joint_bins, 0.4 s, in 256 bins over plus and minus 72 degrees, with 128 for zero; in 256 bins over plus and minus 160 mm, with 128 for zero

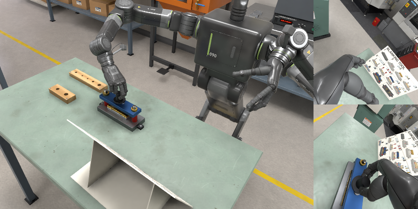R joints 105 64 -113 93 128 -59 -62, 454 -289 134, -1 0 -100, 24 97 -1, 24, tips 14 27 124, 24 66 126, 6 67 125, -10 40 59, -21 40 53. L joints 69 60 -25 138 69 -102 145, 405 214 370, 56 -68 -47, -55 -73 40, 96, tips 15 12 123, 21 -106 124, 4 -106 125, -13 -107 122, -28 -104 102. Torso joints 347. Base. Camera 1087 369 816, -63 -45 -63, -61 79 5

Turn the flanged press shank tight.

144 137 112 154 75 154 221 24 128 128 128 128 128 128 128 128 128 128 129 127 128 129 127 128 128 128 128 128 128 128 255 128 128 128 128 128 128 128 128 128 128 128 128 128 128 128 128 128 128 128
